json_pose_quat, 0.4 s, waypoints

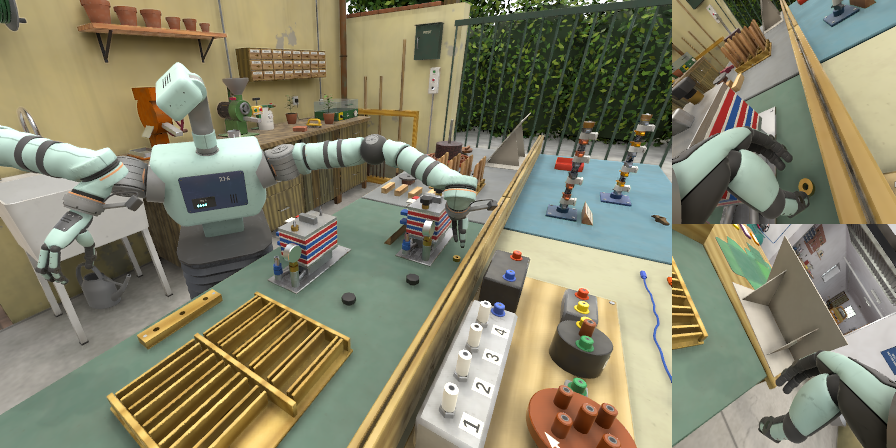R 495 -261 206, -6 -14 -99, 77 -64 5, 38, tips 12 14 104, 20 64 105, 5 65 105. L 494 667 68, 22 5 -97, 87 -47 17, 36, tips 13 -15 104, 20 -64 105, 5 -64 105. Base. Camera 1145 48 537, -85 30 -44, 34 94 -3
{"right": {"position": [0.495, -0.261, 0.206], "rotation": [0.051, 0.903, 0.423, -0.054], "gripper": 0.038, "thumb": [0.012, 0.014, 0.104], "index": [0.020, 0.064, 0.105], "middle": [0.005, 0.065, 0.105]}, "left": {"position": [0.494, 0.667, 0.068], "rotation": [0.036, 0.850, 0.514, 0.109], "gripper": 0.036, "thumb": [0.013, -0.015, 0.104], "index": [0.020, -0.064, 0.105], "middle": [0.005, -0.064, 0.105]}, "base": [0.000, 0.000, 0.000]}

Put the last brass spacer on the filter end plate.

{"right": {"position": [0.495, -0.261, 0.207], "rotation": [0.050, 0.903, 0.423, -0.054], "index": [0.020, 0.065, 0.105], "middle": [0.005, 0.064, 0.105]}, "left": {"position": [0.494, 0.668, 0.062], "rotation": [0.031, 0.844, 0.524, 0.112], "index": [0.020, -0.063, 0.106], "middle": [0.005, -0.063, 0.105]}}
